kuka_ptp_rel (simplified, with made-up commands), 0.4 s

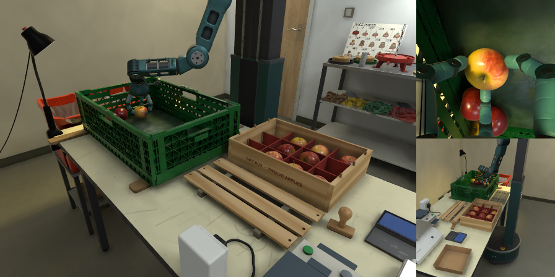R joints 39 15 72 -49 -83 -86, 329 -333 73, -2 -17 -99, 60 79 -15, 59, tips 0 -37 152, 34 20 152, -32 19 152. Torso joints 765. Base. Camera 893 797 532, -59 -67 -45, -75 67 0

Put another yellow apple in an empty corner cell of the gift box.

PTP_REL {A1 -5.42, A2 -2.13, A3 12.45, A4 1.00, A5 -7.09, A6 -10.46}
GRIP(44.6)
